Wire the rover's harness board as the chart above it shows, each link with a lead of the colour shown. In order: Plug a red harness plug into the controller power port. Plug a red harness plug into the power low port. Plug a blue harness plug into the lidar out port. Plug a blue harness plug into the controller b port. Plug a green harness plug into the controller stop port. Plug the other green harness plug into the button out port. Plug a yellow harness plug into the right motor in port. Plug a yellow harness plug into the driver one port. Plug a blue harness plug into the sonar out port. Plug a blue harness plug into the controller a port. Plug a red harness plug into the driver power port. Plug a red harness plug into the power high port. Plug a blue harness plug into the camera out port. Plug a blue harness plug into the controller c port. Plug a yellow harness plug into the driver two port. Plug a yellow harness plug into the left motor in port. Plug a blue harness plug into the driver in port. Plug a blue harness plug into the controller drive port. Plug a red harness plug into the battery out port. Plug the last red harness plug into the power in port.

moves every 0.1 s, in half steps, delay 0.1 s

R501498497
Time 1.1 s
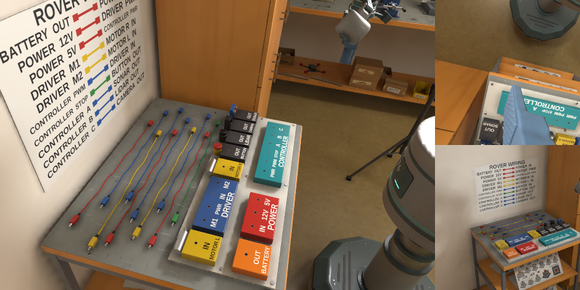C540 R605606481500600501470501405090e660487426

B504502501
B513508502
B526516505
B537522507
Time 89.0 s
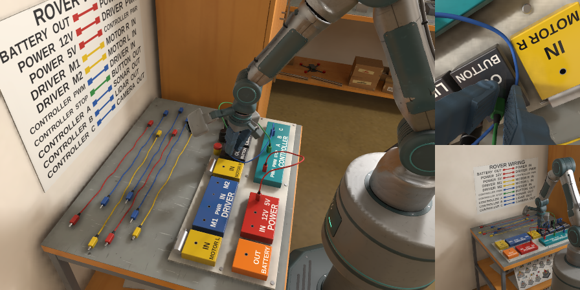C540 R519670444489599512414496450011e580531417

hold
hold
R502506499
R502500499496500500510
R502500499497500499509
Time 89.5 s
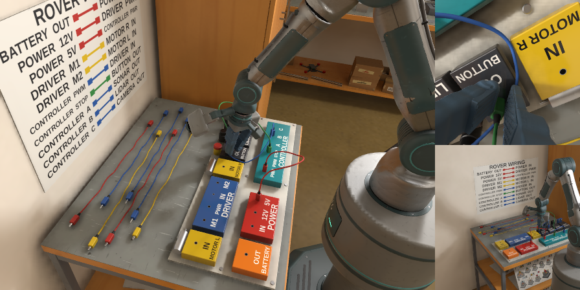C540 R520670444489599512414496449011e580531417

hold
hold
R500496500
R495488504
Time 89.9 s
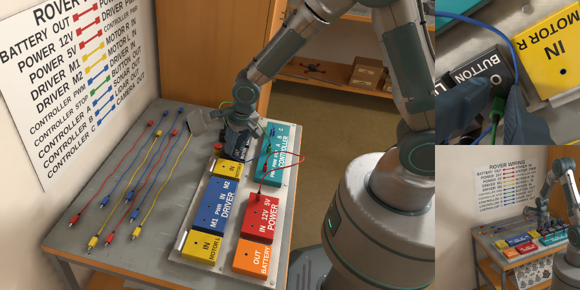C540 R519670444489599511414496449021e580531417

R489478509500500500506
R487462515502504504500
R486446522506508504500
R480426533512516503500
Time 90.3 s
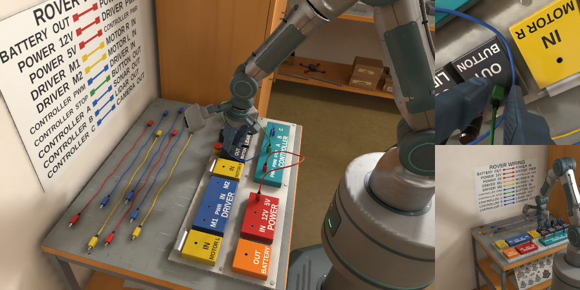C540 R517665447488599512413495451027e583529416

R471412543520526500500
R461408550528534499500
R451418552533538496500
R437448554540540496500
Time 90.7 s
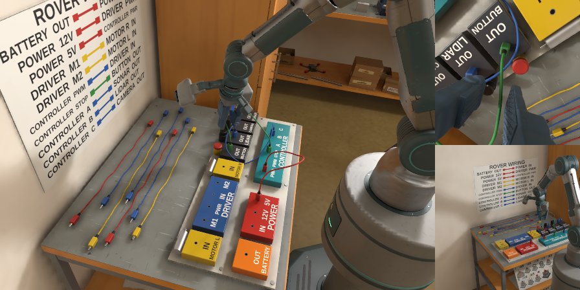C540 R510647456492595529405502470027e584527413

R425484553544540496500
R425520549549538496500
R434542545551536497500
R445560538553532501500
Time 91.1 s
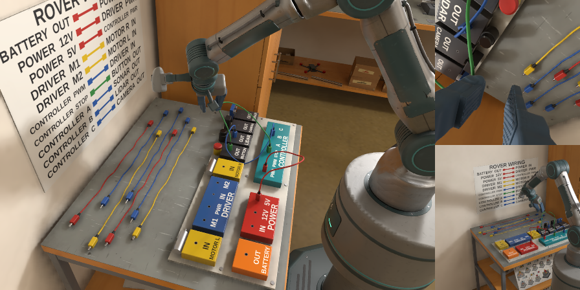C540 R495645468509582557401510501027e563543412

R455568531554528504500
R467576524551520506500
R479576516544514505500
R489564509529508502500
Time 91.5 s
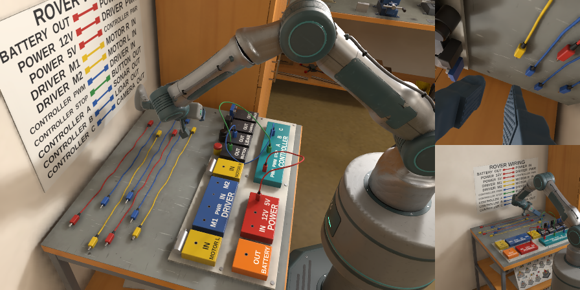C540 R486660474521558579403504523027e544566410

R497548503518504501500
R501526502
hold
hold
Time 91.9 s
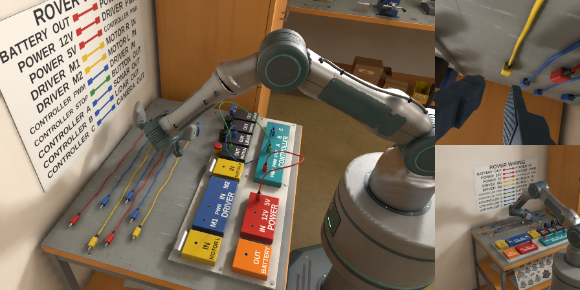C540 R485669475523549584404500527027e540574410

hold
R506508513500498500494
R510520528
R513524534
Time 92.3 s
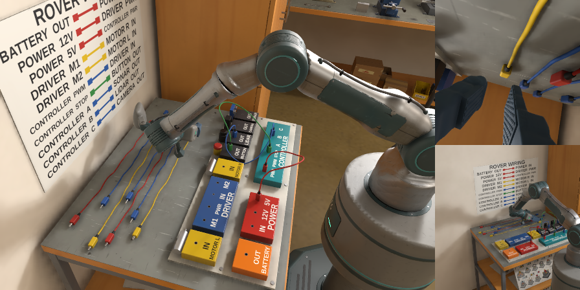C540 R485671478522549584403500525021e540575412

R510520528
R505516517
R504516509
R504512505
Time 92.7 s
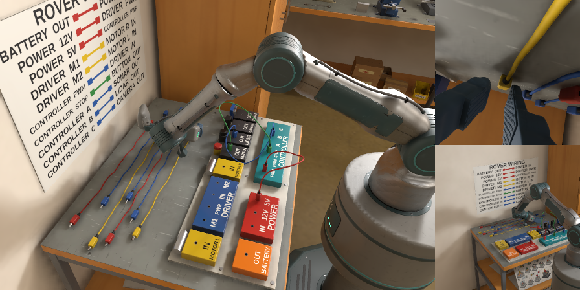C540 R487675482522549584403500526021e539578414

R504506500
R504502500
hold
hold
R504502500497500499480
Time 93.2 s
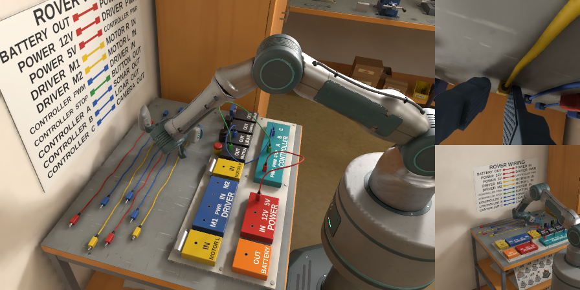C540 R487676482522549585403500525021e539579414

hold
hold
hold
hold
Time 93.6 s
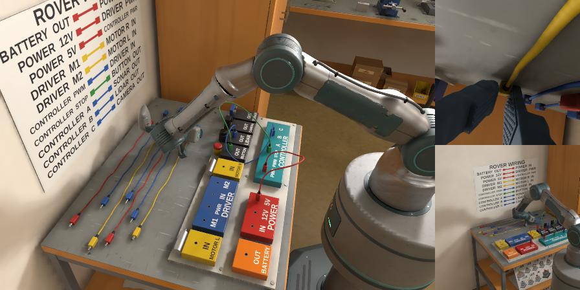C540 R487676482522549584403500525011e539578414

hold
R504500498
R504488498
R503474497
R501460493
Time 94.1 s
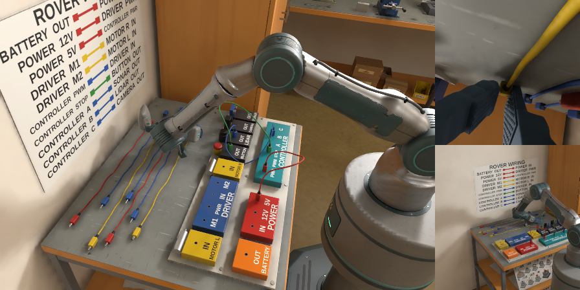C540 R487675482522549584403501525011e540578414

R500460489
R499472492
hold
hold
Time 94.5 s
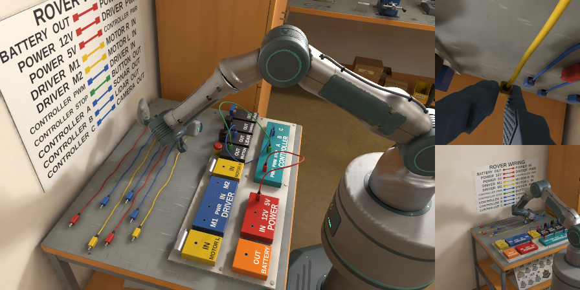C540 R486669481522550584403501525011e541573413

hold
R502474486496500502500
R505450467486500502500
R510426448469502503500
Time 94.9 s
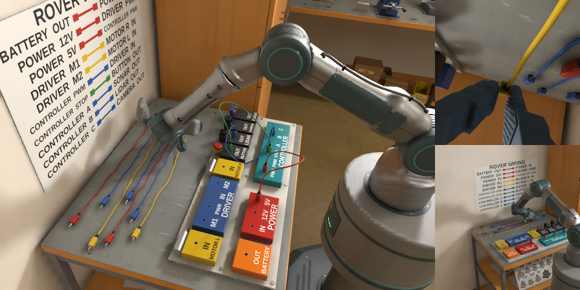C540 R486666479522551583403501525011e542572413

R515420436451504504500
R518418428440502507500
R523424424434500510500
R530432421431498513500
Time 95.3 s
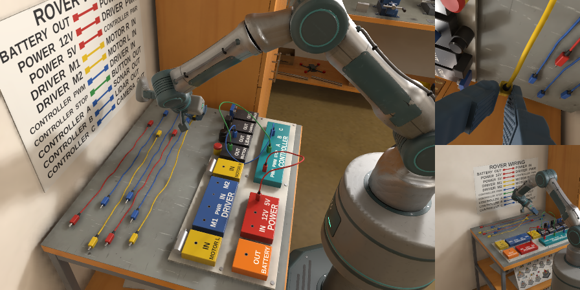C540 R490648463519581555403506524011e558547411

R539442419430494516500
R548452417432492519500
R555462416433494521500
R561480416433496521500
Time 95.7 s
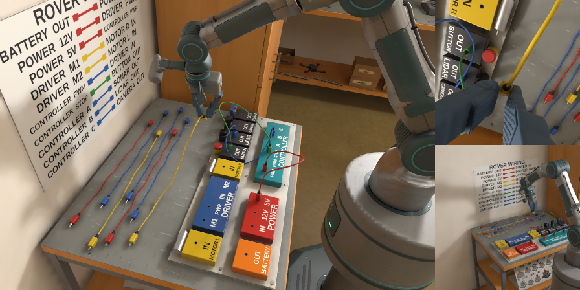C540 R500638445505599512401503516011e578531413

R564500417435498522500
R557538426440504518500
R546572442443512514500
R527596462450516511500
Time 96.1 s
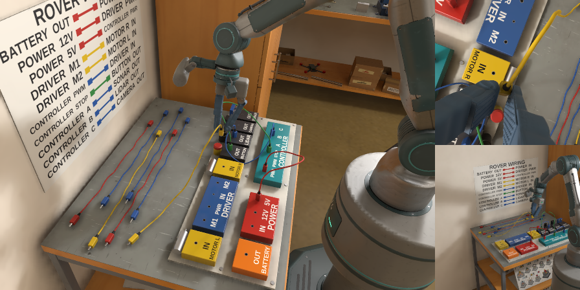C540 R511645430490595470402496519011e586527418

R514598478460518509500
R509584490476514504500
R506560495487508499500
R504530498
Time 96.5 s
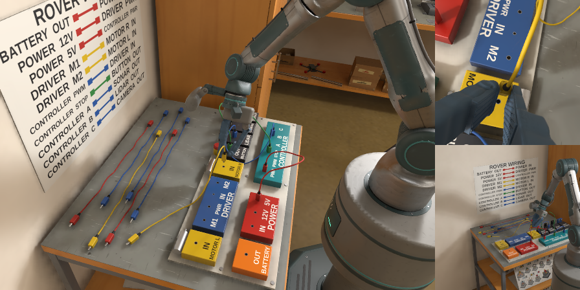C540 R513662427483587453404497528011e579534426

hold
hold
hold
hold
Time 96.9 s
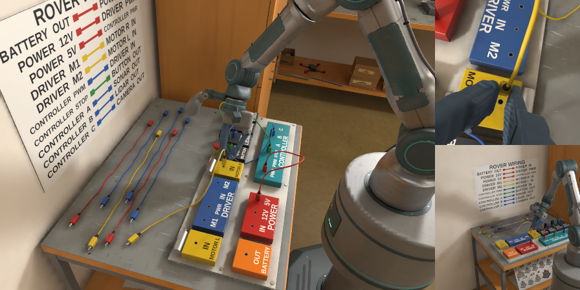C540 R513665427484586452404498529011e577536428

R502500499
R502502504498500501500
R501504508
R502504510
R501504508
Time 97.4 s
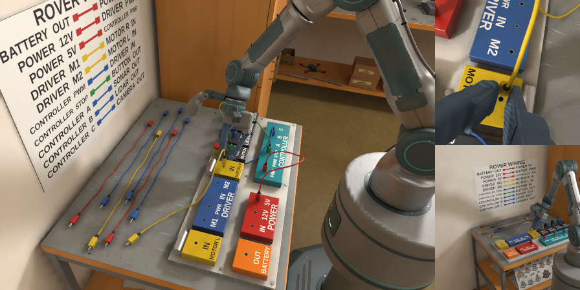C540 R513666428484586451404498529011e576537429

R501504508
R501504508498500501500
R502506504
R502508499
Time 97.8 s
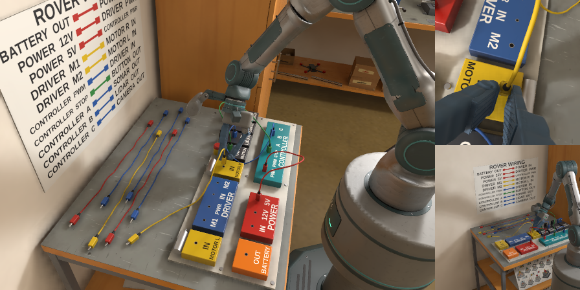C540 R514667430483585451404498529011e576538431

R501508497
R502508499502500499500
R502508499512502497500
R503506501520502496500
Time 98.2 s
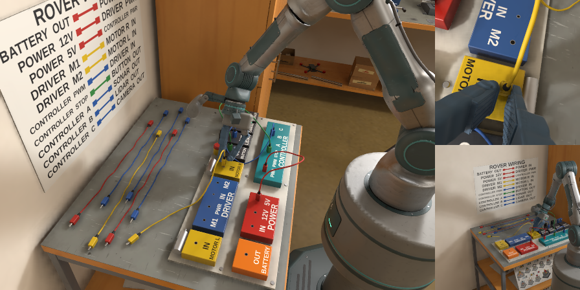C540 R513669430484587453405498530011e575539431

R503504503525500493500
R504506505526500490500
R506506504529500491500
R506506504529500491500
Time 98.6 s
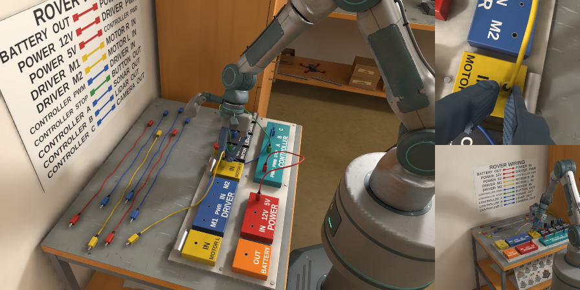C540 R514669431488594469405498530011e576535424

R506508504531500491500
R506508504529500491500
R505512502519500494500
R504514500
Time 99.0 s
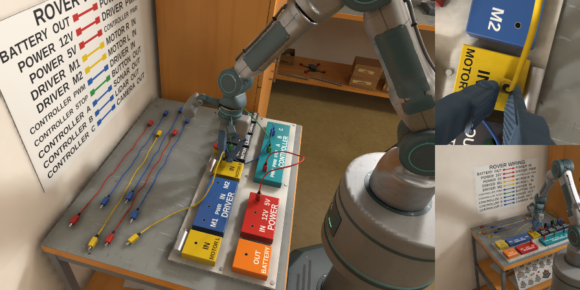C540 R514669432493599485405497530011e576534419

R504514500
R504516500
hold
hold
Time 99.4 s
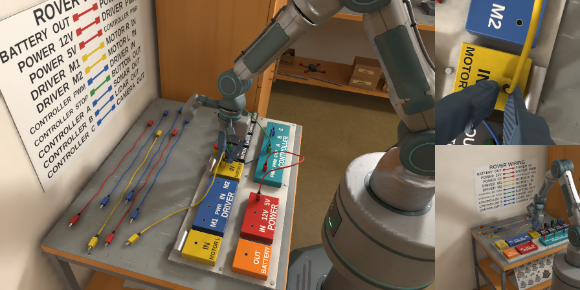C540 R514670432493599486405498530011e575534419

hold
R504508498
R504502498502500499510
R504500498502500499509
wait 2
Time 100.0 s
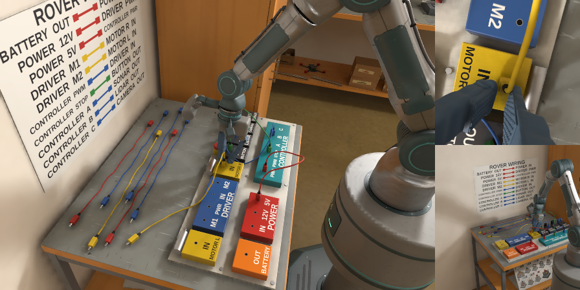C540 R514670432494599486405498530021e575534419

R504496498
R502488504
R500478511501500502506
R501458517501502506500
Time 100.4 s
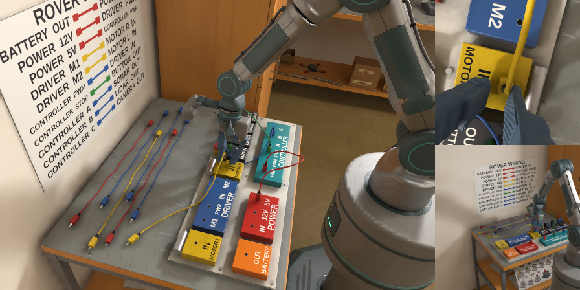C540 R514669433494599487405498530021e577533419

R498436516499508512500
R490408507491514519500
R477392493485516526500
R455402463477512528500
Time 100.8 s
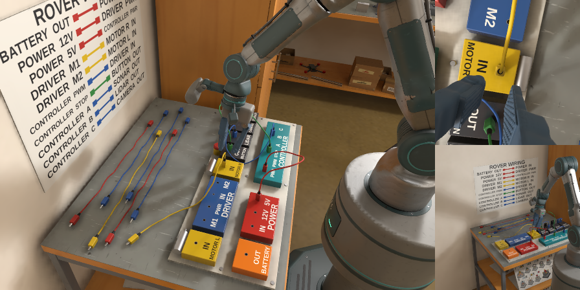C540 R513657435485598485407491535027e585528417

R433424429472506526500
R418454405467500524500
R418476394461498522500
R419492392458500519500
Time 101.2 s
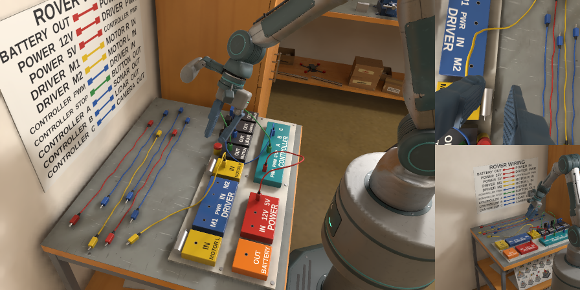C540 R498640420464587466412481544027e588525414

R420500393457502517500
R422508393458504519500
R421516395458506519500
R423526396462508517500
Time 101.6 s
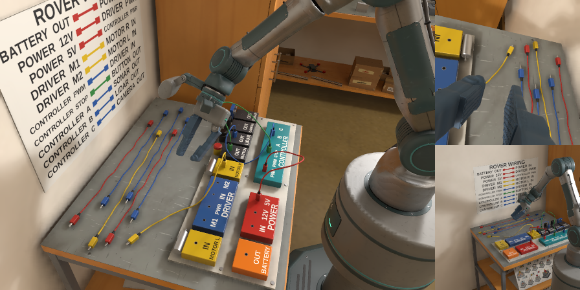C540 R483640400455571446415484549027e579531414

R425536400463508516500
R428550403467508515500
R432566412473510512500
R448584431479512507500
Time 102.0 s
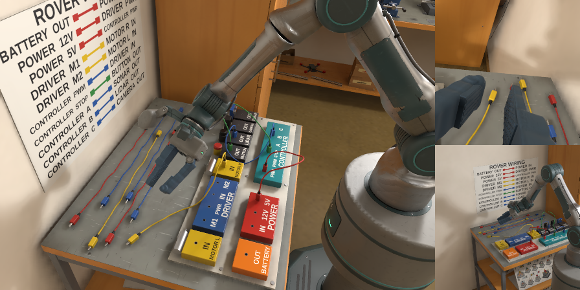C540 R464649377445548432419490558027e558548409

R465592450484512503500
R483582472488510499500
R494564487494506496500
R501534497
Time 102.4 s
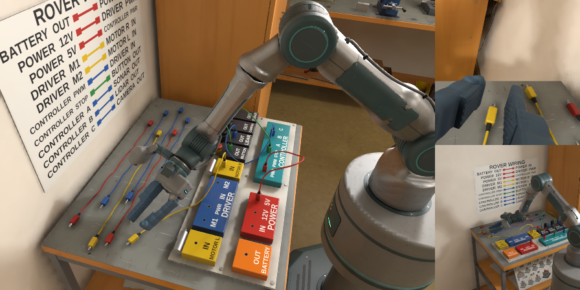C540 R457665368439541432424495564027e548560406

hold
hold
hold
hold
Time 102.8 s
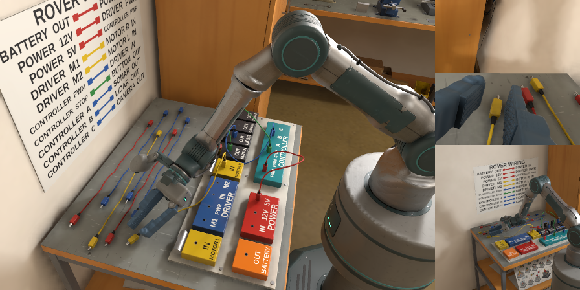C540 R457670368439541432424496565027e546563406

hold
R498506495500498500494
R494514492500496500500
R491516491500496500500
R492514492501496502500
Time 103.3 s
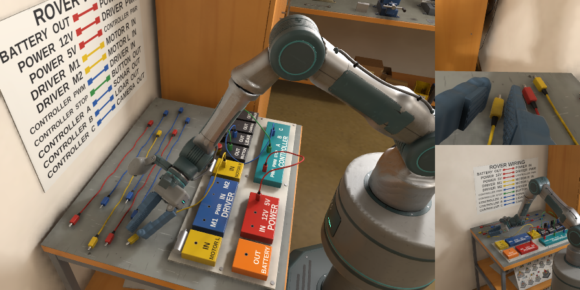C540 R455672366441541431423496564021e545565406

R498514495
R500512500
R503510501
R504506500
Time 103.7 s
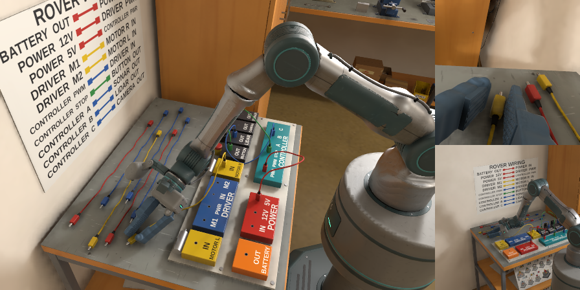C540 R455676366441541430422495563021e542569406

R504502498
hold
hold
R503498501500500500480
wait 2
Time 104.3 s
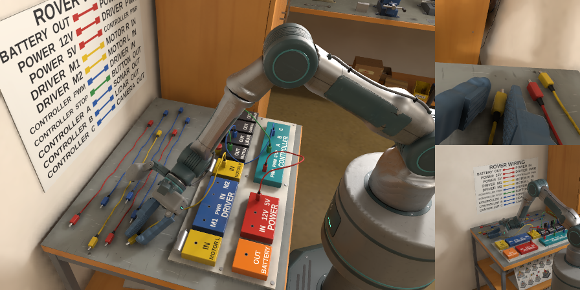C540 R455676365441541430422495563021e542569406

hold
hold
hold
R503496501
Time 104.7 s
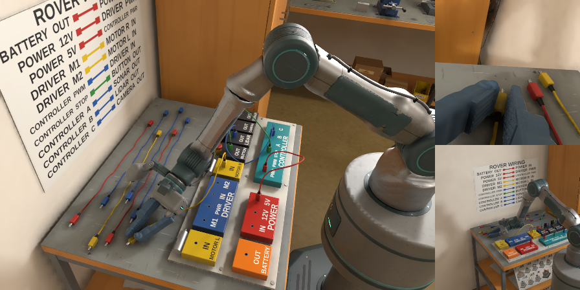C540 R455676365441540430422495563011e542569406

R503484501
R503470503
R505460506
R508460508
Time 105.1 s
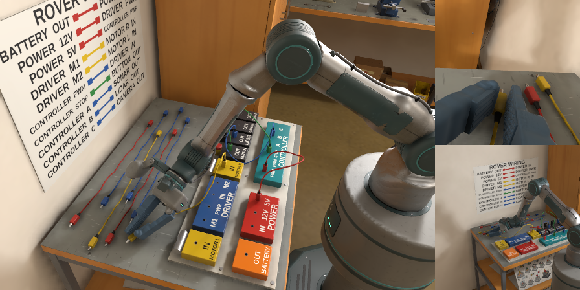C540 R455672366441541430422495563011e544565406

R507472506
R503488503
hold
hold
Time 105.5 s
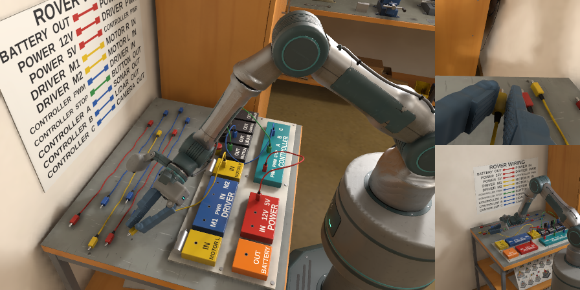C540 R456669367441541430422495563011e546563406

R508470508500498500500
R516442517501494497500
R526416524506484493500
R531404526512476488500
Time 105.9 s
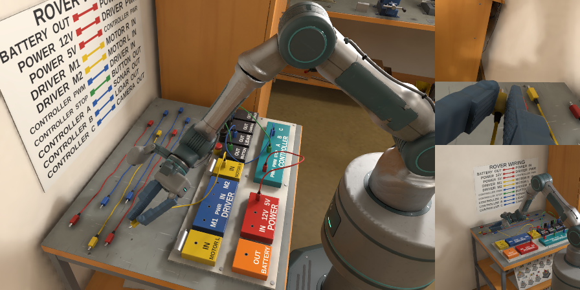C540 R458661369444542429420496560012e549559407

R535400524522472486500
R537402523532472484500
R542410516542474481500
R551420510548476481500
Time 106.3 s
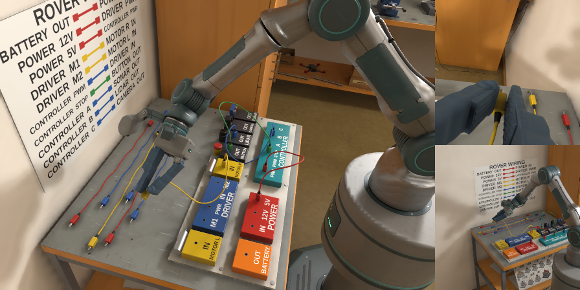C540 R465641374463560429410496543011e561544409

R566442501553480481500
R582464496556484479500
R592488494560486478500
R591508497563488479500
